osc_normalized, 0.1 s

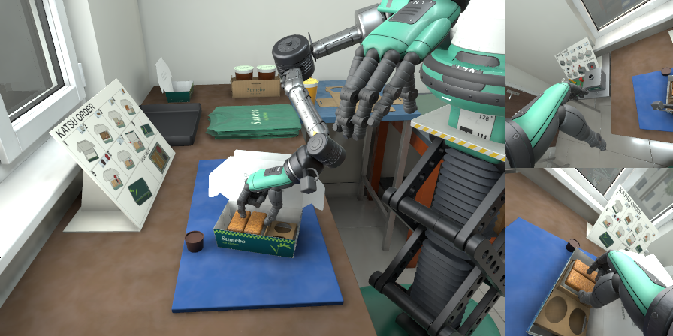R 515 -163 70, 15 -15 -98, 70 -68 21, 24, tips 15 19 124, 15 74 126, 6 43 74, -10 40 66, -21 39 59. L 501 124 398, 0 0 -100, -100 0 0, 96, tips 15 12 123, 21 -106 124, 4 -106 125, -13 -107 122, -28 -104 102. Base. Camera 861 429 568, -44 -76 -48, -86 51 -3

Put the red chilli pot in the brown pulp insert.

[0.001, 0.000, 0.030, 0.000, 0.000, 0.000, 0.50, 0.000, 0.000, 0.000, 0.000, 0.000, 0.000, 0.000, 0.000, 0.000, 0.000, 0.000, 0.000, 0.000, 0.000, 0.000, 0.000, 0.000, 0.000, 0.000, 0.000, 0.000, -1.00, 0.000, 0.000, 0.000, 0.000, 0.000, 0.000, 0.000, 0.000, 0.000, 0.000, 0.000, 0.000, 0.000, 0.000, 0.000, 0.000, 0.000, 0.000]
